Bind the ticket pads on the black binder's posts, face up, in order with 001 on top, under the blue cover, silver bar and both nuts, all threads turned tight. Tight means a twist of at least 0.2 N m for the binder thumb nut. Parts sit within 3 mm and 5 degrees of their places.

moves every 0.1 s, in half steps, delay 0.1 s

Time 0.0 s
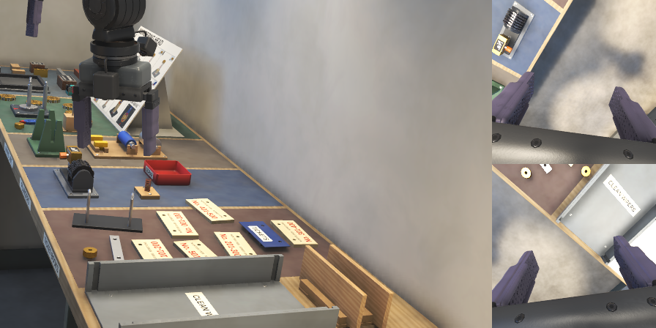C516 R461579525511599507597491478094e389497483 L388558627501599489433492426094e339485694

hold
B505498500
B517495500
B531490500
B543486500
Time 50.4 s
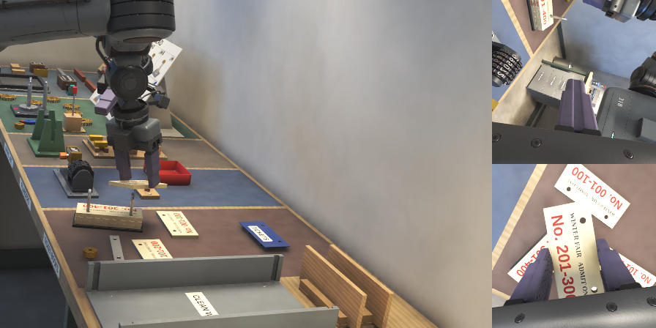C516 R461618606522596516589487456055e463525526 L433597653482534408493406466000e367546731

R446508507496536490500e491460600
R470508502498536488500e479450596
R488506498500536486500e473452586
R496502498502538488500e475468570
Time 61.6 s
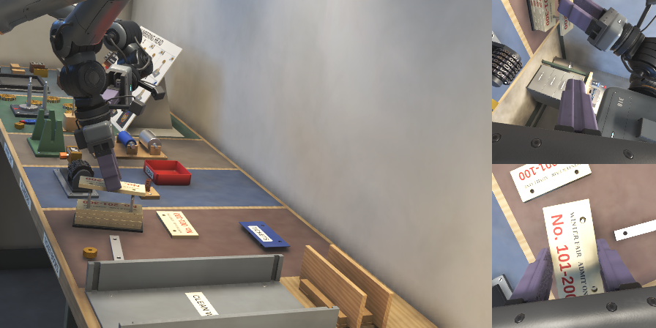C516 R451622607537593501515495401055e456510559 L433597653482534408493406466000e367546731

R500514502
R500520502
R500524500
R500528500506500496500
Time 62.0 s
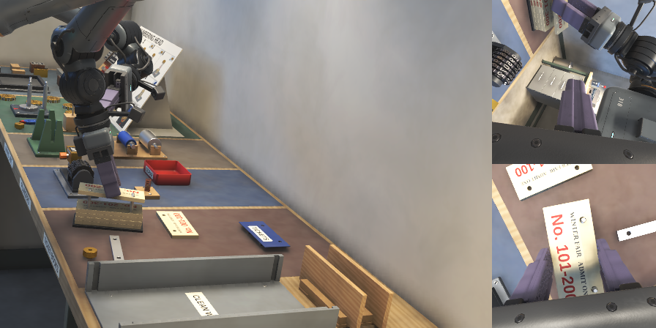C516 R451626607537593501515495401055e457513561 L433597653482534408493406466000e367546731

R498530498512500492500e504520514
R498522498508500492500
R500514498
hold
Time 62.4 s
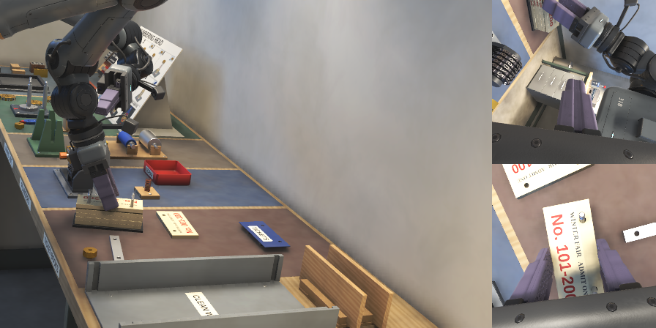C516 R451631606541591506515500401055e458516564 L433597653482534408493406466000e367546731

hold
R500502500500500502511
hold
hold
R500502500500500500500
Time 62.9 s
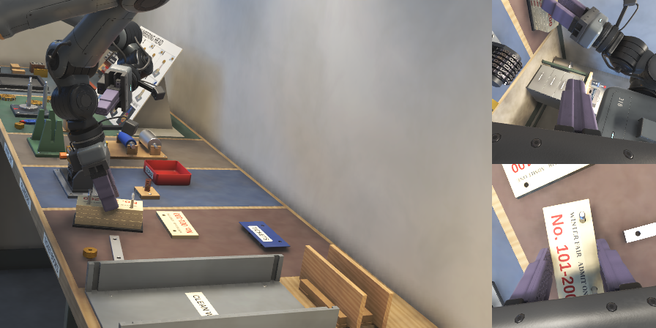C516 R451631606541591506515500401055e458517564 L433597653482534408493406466000e367546731

hold
hold
R500496500
R500482500
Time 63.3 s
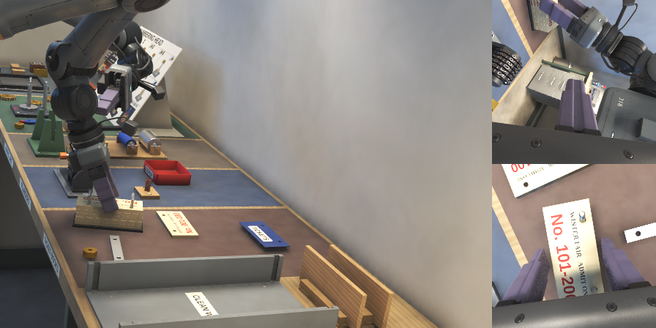C516 R451632606541591506515500401066e458517564 L433597653482534408493406466000e367546731

R502466500
R510448502
R522438506498502500500
R546458515498510504500
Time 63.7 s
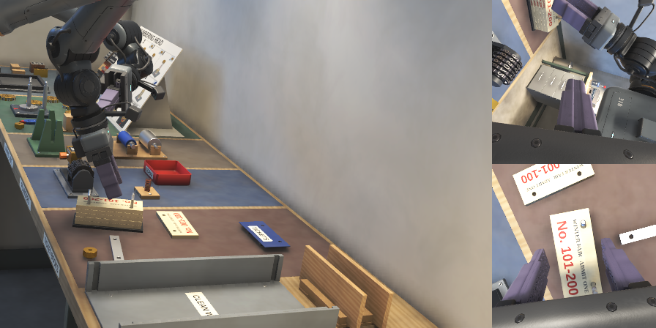C516 R452623607541591506515500401066e457512560 L433597653482534408493406466000e367546731

R570488523496520508500e502498486
R580500525492528510500
R580502523492532510500
R576512521492536510500
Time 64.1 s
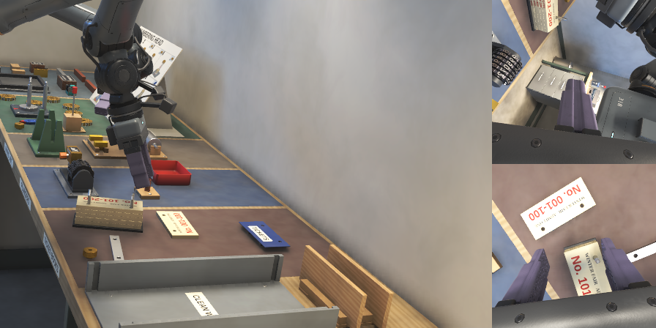C516 R468619612536593495498496400066e457510557 L433597653482534408493406466000e367546731

R570524519490536508500
R556540515488534506500
R540550512488534504500
R524542506488536502500
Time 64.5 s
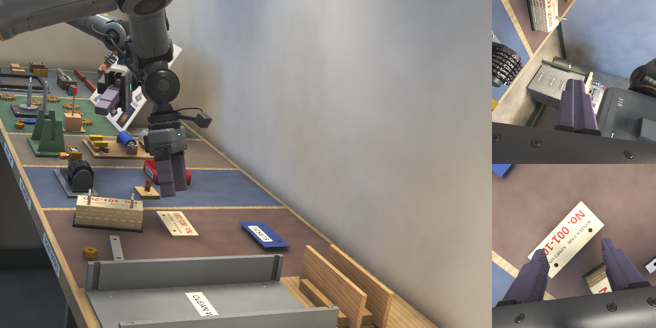C516 R482626615526594479471487405066e458519567 L433597653482534408493406466000e367546731

R512526500486536500500
R504514498486534500500
R500506496488536498500e477516552
R500502496498552486500e482504534
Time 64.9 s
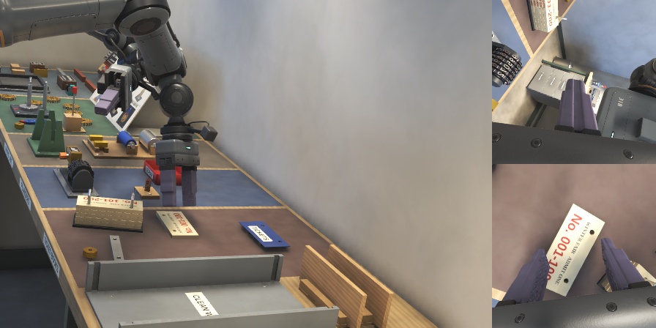C516 R484631615517592464447477418066e456529579 L433597653482534408493406466000e367546731

R502500500508566474500e492500514
R500500498510568470500e498500502
R500498500510558474500
R500500500508538484500
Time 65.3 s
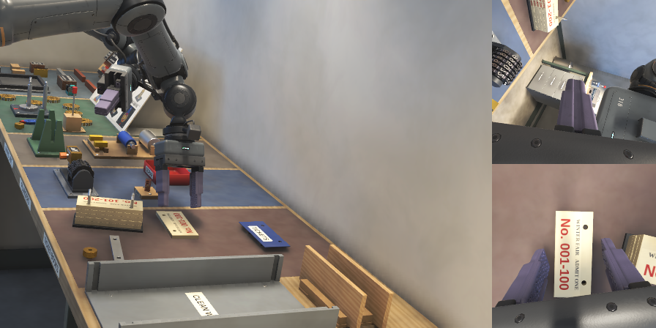C516 R484631615515591460410496456066e453530583 L433597653482534408493406466000e367546731

R500500500504520492500
R500500500
hold
hold
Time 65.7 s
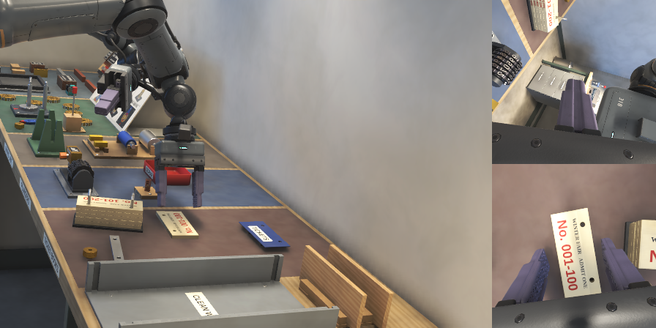C516 R484631615515591461406500465066e454531583 L433597653482534408493406466000e367546731

R502518500
R500538500
R498542500e498524512
R500534500500500498500
